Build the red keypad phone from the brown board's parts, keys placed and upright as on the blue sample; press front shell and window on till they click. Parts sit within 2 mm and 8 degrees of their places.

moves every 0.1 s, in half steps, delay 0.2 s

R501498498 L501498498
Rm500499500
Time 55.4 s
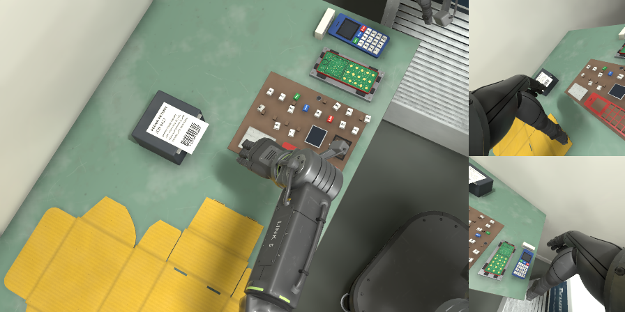C572 R558737396500600500426500567081t513490603i518589604m503590605r489590602l476588586e650689396 L494749323500600500574500433080t513510603i518411604m503410605r489410602l476412586e492694234

Ri498500500m500484499r500491501l500498501
Ri496500500m500463488r500464495l502480506
Ri496500500m501453468r502446473l505455497
Ri497500500m502464463r502456456l506448473
Rm501484473l503467461
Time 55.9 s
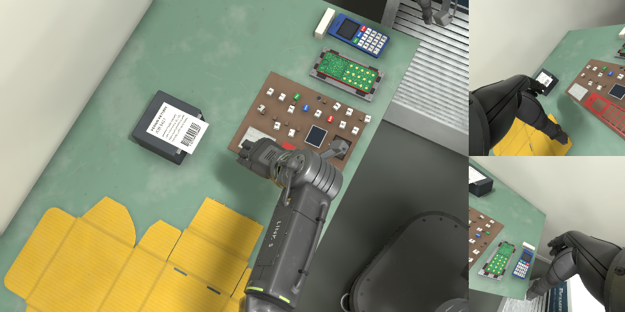C572 R558737396500600500426500567074t513490603i515589604m503562599r489566601l477576590e650689395 L494749323500600500574500433080t513510603i518411604m503410605r489410602l476412586e492694234

Rm501496488l502489470
Rm500499494l500500486
Rm500500496r500501495l501501495
R503502499t500506501i500495501r500501496
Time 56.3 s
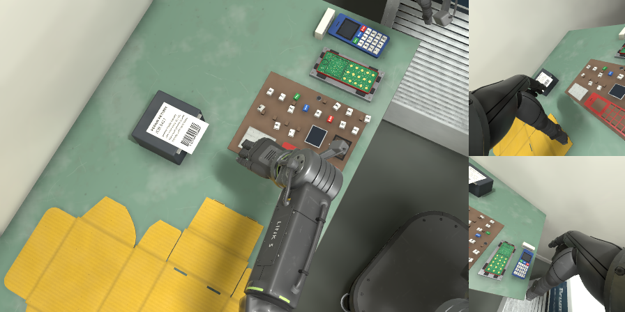C572 R558737396500600500426500567061t513489603i513589604m505537566r491533560l482532554e650689395 L494749323500600500574500433080t513510603i518411604m503410605r489410602l476412586e492694234

R503506499t500509500i500490498
Rt500512495i500488494
R501504498t500513488i500487487
Rt500511488i500489489
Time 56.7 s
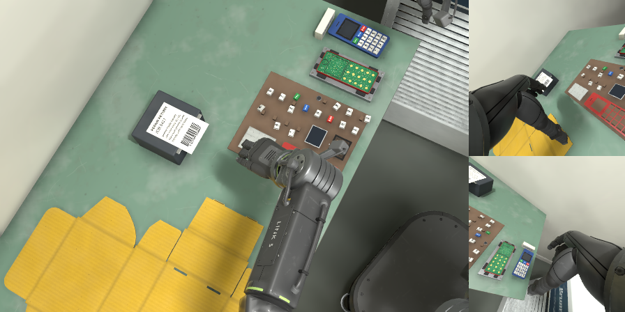C572 R558738396500600500426500567050t513497604i513580604m505537563r491534556l482533550e650690396 L494749323500600500574500433080t513510603i518411604m503410605r489410602l476412586e492694234

Rt500511491i500490493
Rt501511496i501490498
Rt501509498i501489499
Rt501511499i501490500
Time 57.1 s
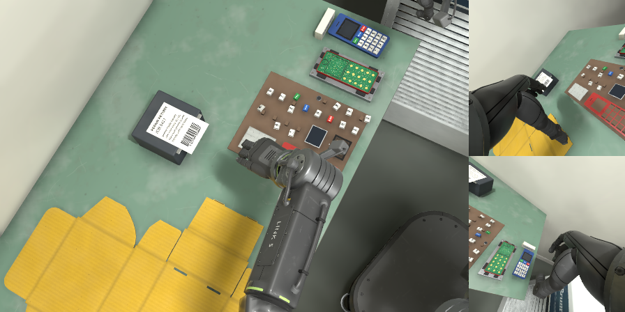C572 R558738396500600500426500567027t513512592i513566592m505537563r491534556l482533550e650690396 L494749323500600500574500433080t513510603i518411604m503410605r489410602l476412586e492694234

Rt501508500i501495500
R504498497i501497500
Rt500499500
Rt500501498i501491496m500500499r500500499l500500499
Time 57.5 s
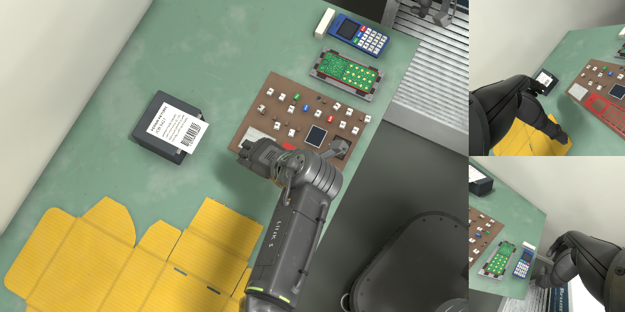C572 R558738396500600500426500567011t514523591i515556592m505537562r491534556l482533550e650690396 L494749323500600500574500433080t513510603i518411604m503410605r489410602l476412586e492694234

Rt500498500i500499500m501500500r501500500
Rt500502499i500497499r500500499
Rt500501501i499504502m500500501r500500501
Rl500500501 B500500502
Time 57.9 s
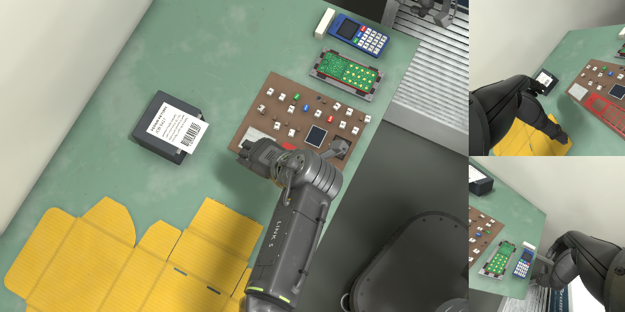C572 R558738396500600500426500567007t514524590i515550590m505537562r492534555l482533550e650690396 L494749323500600500574500433080t513510603i518411604m503410605r489410602l476412586e492694234

B498499512
B495498529
Rr500500499 B492496545
R503496495 B490495556
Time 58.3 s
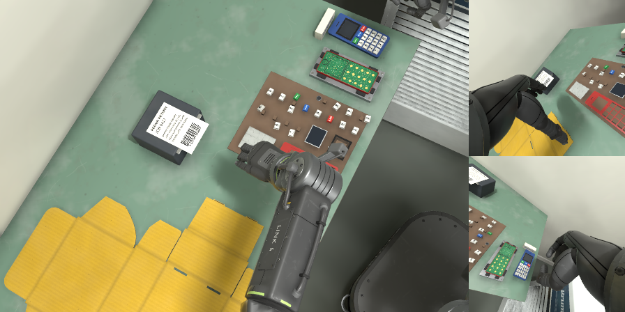C572 R557738395500600500425500566008t514525591i515554592m505537563r492534556l482533550e649690396 L494749322500600500575500434080t513510603i518411604m503410605r489410602l476412586e493694232

B490495559
B491495554
B493496542
B495498524
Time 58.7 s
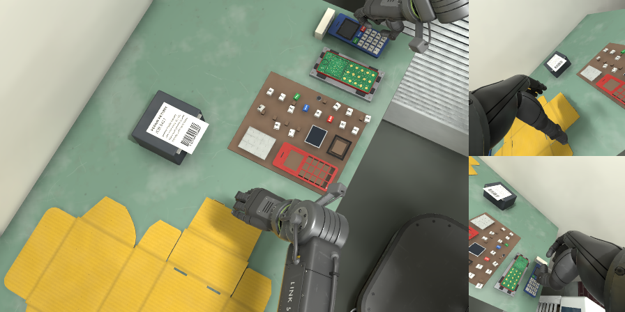C572 R541738382500600500415500552008t514525591i515554592m505537563r492534555l482533550e634690399 L492749299500600500585500448080t513510603i518411604m503410605r489410602l476412586e505694213

hold
hold
hold
L503500499
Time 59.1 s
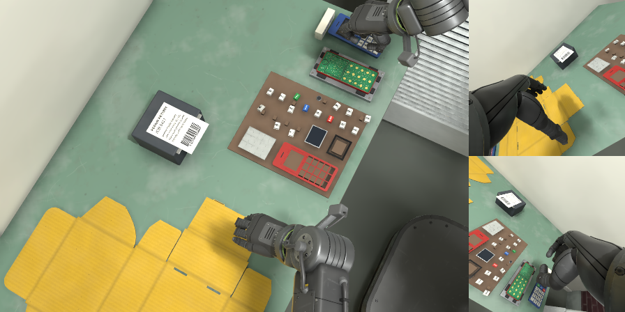C572 R537738377500600500412500547008t514525591i515554592m505537563r492534555l482533550e626690400 L493749291500600500588500453080t513510603i518411604m503410605r489410602l476412586e513694204

hold
hold
R501500498
R496508500
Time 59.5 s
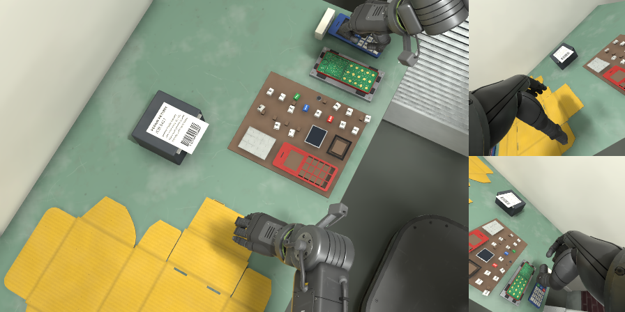C572 R537738377500600500412500547008t514525591i515554592m505537563r492534555l482533550e626690400 L493749291500600500588500453080t513510603i518411604m503410605r489410602l476412586e513694204

R485522504500498500500e481522507
R474540508502496501500e472540511
R466558510e465564517
R464574514501496503500e464574514
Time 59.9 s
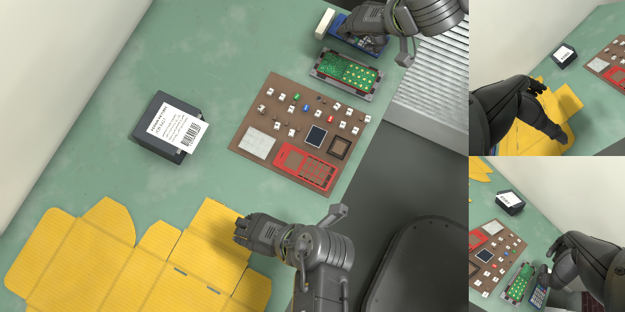C572 R535740377500600500412500547008t514525591i515554592m505537563r492534555l482533550e625691400 L493749291500600500588500453080t513510603i518411604m503410605r489410602l476412586e513694204

R465584517499498502500e467586513
R471592519499500502500e475590510
R480590519499502502500e483588507
R487584518500504500500e488580506
